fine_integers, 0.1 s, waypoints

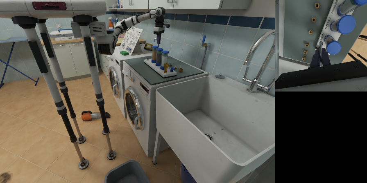R 690 8 1059, 2 -2 -100, -83 -56 0, 9. Base. Camera 78 -1023 1307, 31 78 -53, 93 -38 -1
68987,779,105874,27631,-14781,354,922,0,0,0

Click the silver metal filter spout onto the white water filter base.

64540,4954,104074,23492,-20785,23,0,31,-6,-1
